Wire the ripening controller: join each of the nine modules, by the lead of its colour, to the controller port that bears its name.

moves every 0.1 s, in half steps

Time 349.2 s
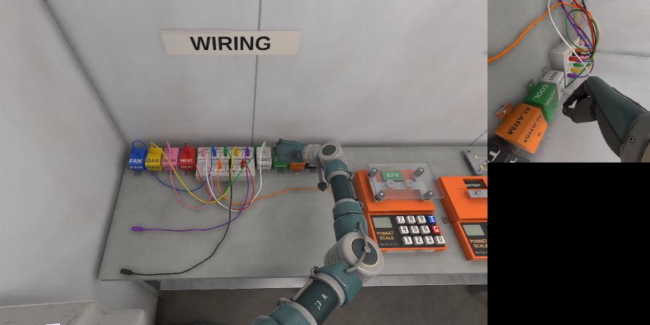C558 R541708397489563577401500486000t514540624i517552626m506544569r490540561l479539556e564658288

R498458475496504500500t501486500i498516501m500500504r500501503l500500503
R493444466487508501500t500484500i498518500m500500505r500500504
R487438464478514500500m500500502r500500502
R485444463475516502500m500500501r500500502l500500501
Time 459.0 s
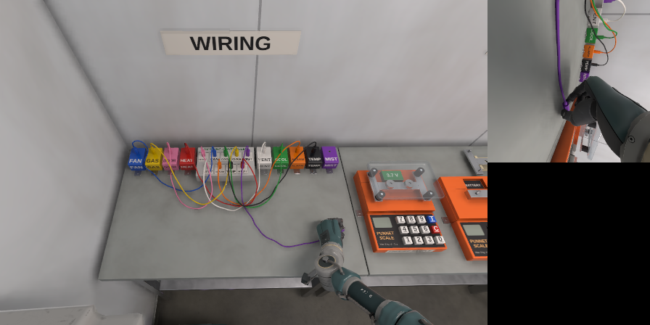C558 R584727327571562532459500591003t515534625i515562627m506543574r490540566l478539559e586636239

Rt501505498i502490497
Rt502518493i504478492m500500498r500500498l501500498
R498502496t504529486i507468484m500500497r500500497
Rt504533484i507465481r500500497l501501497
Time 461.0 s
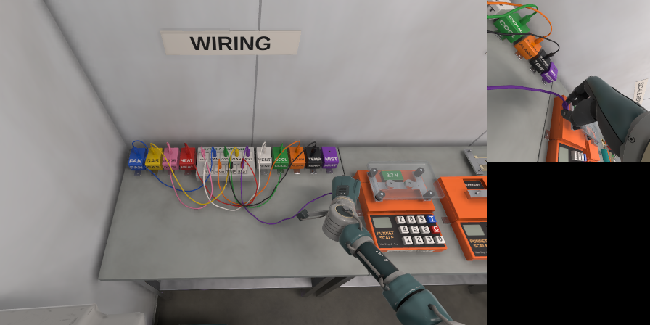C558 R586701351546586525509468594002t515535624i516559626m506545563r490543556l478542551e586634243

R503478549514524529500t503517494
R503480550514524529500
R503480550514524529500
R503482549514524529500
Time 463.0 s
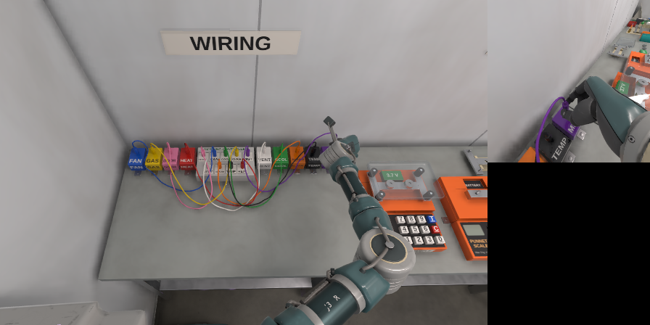C558 R588703400485580559596496529002t516535624i516559626m506545563r490543556l478542551e571642284

R497528510
R497514503501502502500
R497504499
hold
hold
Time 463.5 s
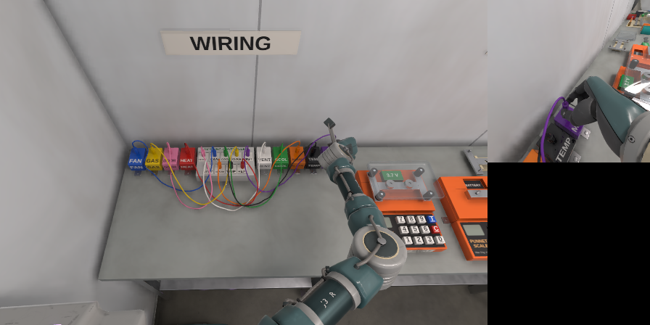C558 R588706401485579560596498527002t516535624i516559626m506545563r490543556l478542551e569644286

hold
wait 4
R497504497
R496512495
R496518495498500501500
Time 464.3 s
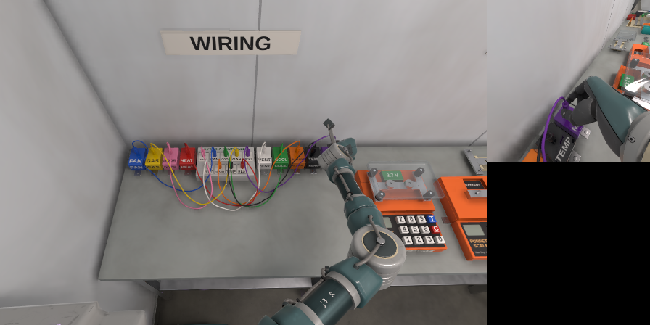C558 R588707401485579560596498527002t516535624i516559626m506545563r490543556l478542551e569645286

R497516497
R497512497
R497510497
R498508496
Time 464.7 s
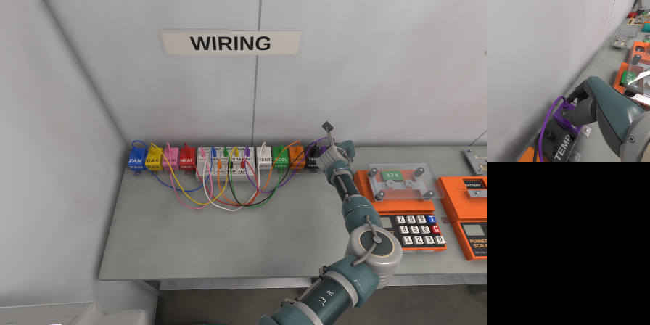C558 R588710401485579559596499527002t516535624i516559626m506545563r490543556l478542551e568646287

R498508496
hold
hold
Rt502520493i503480492
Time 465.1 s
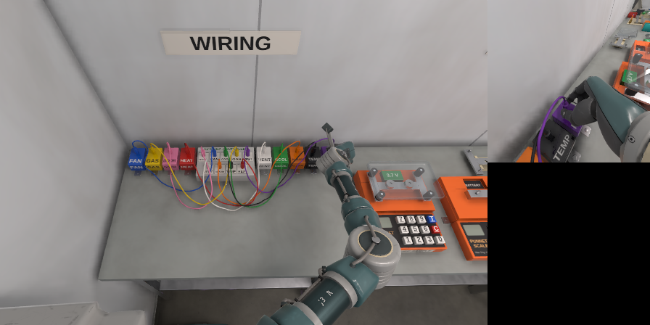C558 R588711401485579559596499527002t516535624i516559626m506545563r490543556l478542551e568647287

Rt502518494i503481493
R497502497t502523491i504477490
R495504498t503526489i505473488
R495508498t503529487i505470486
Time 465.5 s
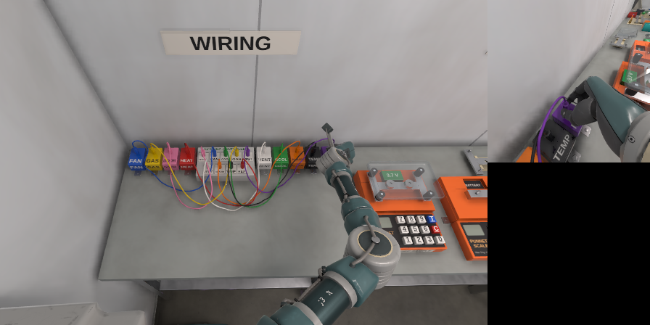C558 R588712401485579559596498527001t516535624i516559626m506545563r490543556l478542551e568647287

Rt504532485i507468484
Rt504533484i507466483
hold
hold
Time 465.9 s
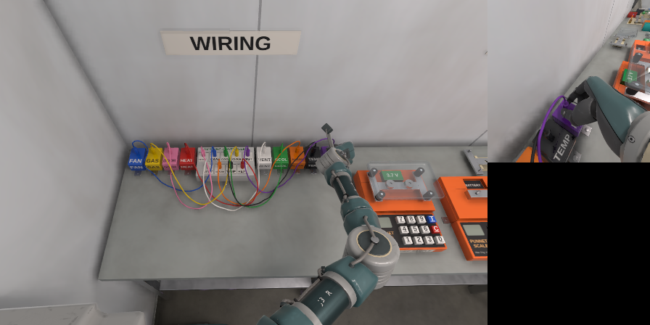C558 R588712401485579559596498527001t516536624i516559626m506545563r490543556l478542551e568647287

R495510498
R495514498
R494516496
R494520496
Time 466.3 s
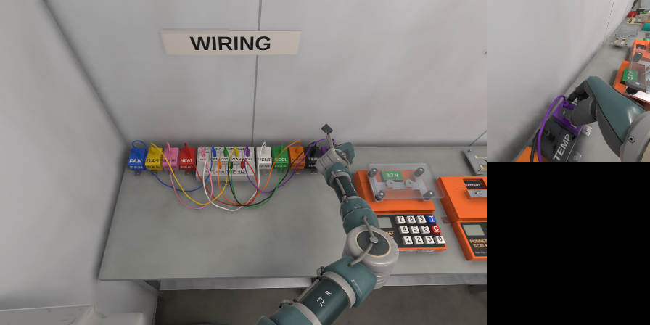C558 R588712401485579560596498527001t517536624i516559626m506545563r490543556l478542551e568648287

R494522496
R492524497t502531485i507465482
hold
hold
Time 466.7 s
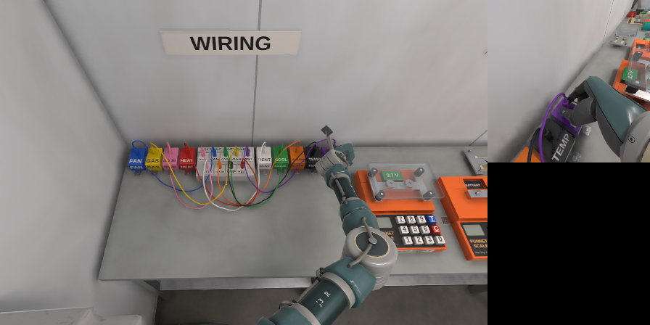C558 R589713400485579560596498527000t520537624i516560626m506545563r490543556l478542551e567648287

hold
R490510502
R488500503e496494510
R488498503
hold
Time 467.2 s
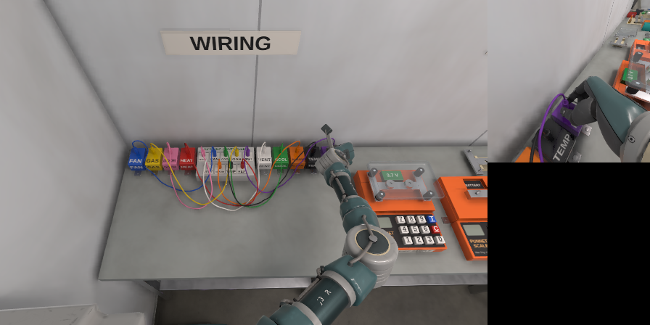C558 R588713401485579559596498527000t518537624i516560626m506545563r490543556l478542551e567647288

R491504499
R490508497
R490512497
R490516497
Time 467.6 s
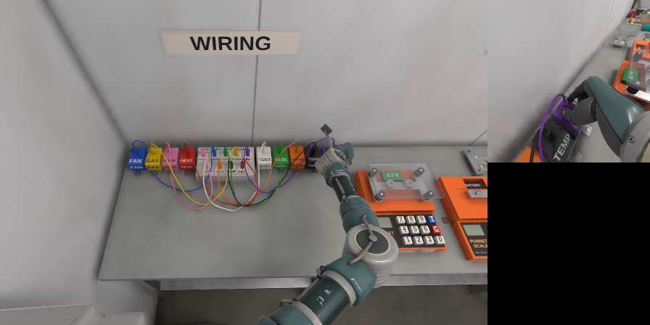C558 R588713401485579559596498527000t518537624i516560626m506545563r490543556l478542551e567647288

R490520497
R490524497
hold
hold
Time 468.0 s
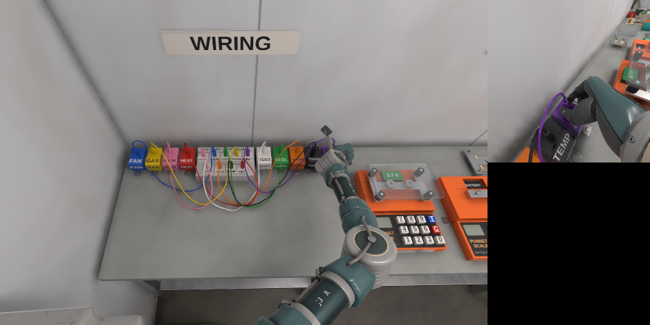C558 R588713401485579560596498526000t519537623i516560626m506545563r490543556l478542551e567648288

hold
R488524498
R486528497
R486530497
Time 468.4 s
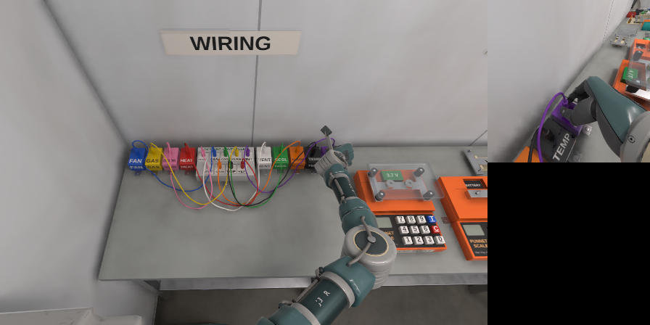C558 R588714401485578560596498526000t520538623i516560627m506545563r490543556l478542551e567648288

R486530497
hold
R488522498
hold
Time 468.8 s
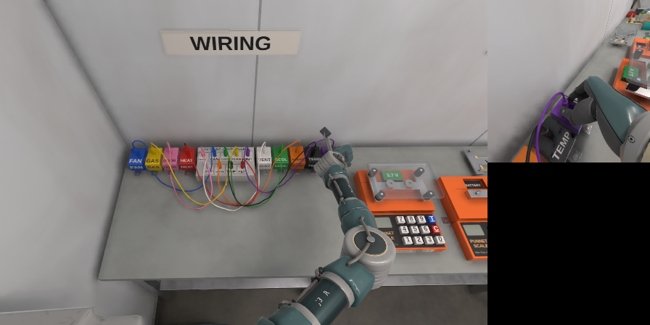C558 R588715400485578560596498526000t521538623i516560627m506545563r490543556l478542551e567649288

hold
R487514501
R487506501
R488500503
R489494505
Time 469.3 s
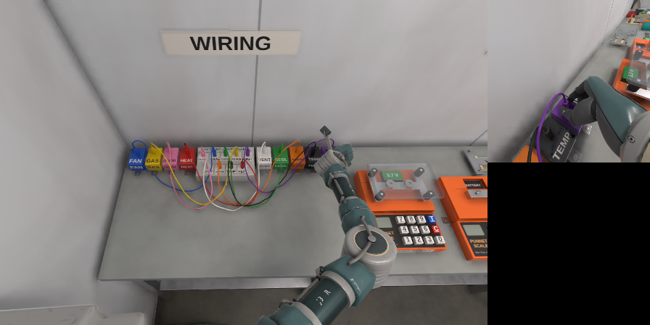C558 R588714401485579559596498526000t520538623i515560627m506545563r490543556l478542551e567648288

R489492505
R490494502
hold
hold
Rt500516494i503480493
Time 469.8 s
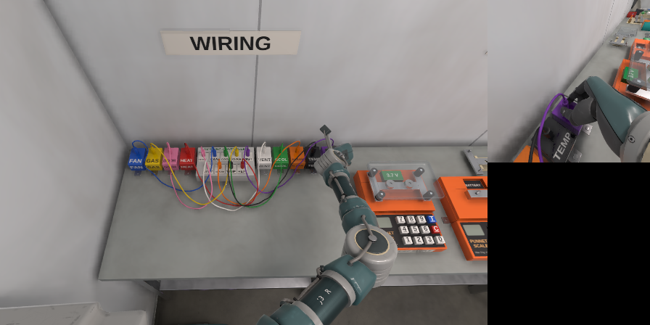C558 R588714401485580559596498526000t519538623i515561627m506545563r490543556l478542551e567648288

Rt500499500i500499500
Ri500501500
Rt500498500i500501500
Rt500498500i500500499
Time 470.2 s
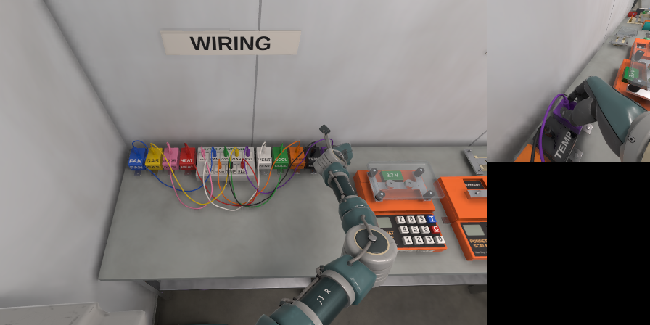C558 R587714401485580559596498527003t518537624i515564627m506545563r490543556l478542551e567648288

Rt500497500i500500499
Rt499491500i500505498m500498503r500498503l500499503
Rt498486501i500510498m500498505r500499503
Rt498487501i501512498m500499508r500498506l501498506
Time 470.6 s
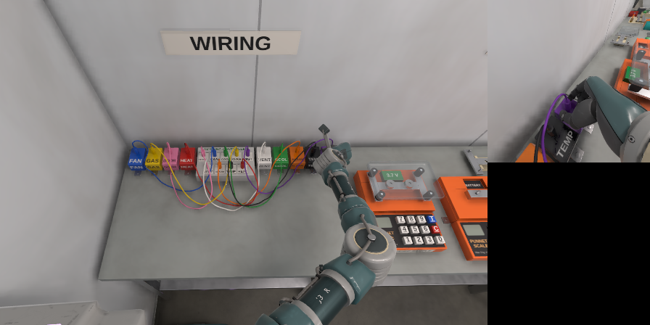C558 R586714402484579559596499527014t517528624i515570625m506543566r490542558l478541553e567648288

Ri500506500r500499504l501499504
Rt499496500i500500501m500501505r500500503l500500503
Rr500500502l500500502
Ri500498500m500500502r500500502l501499502
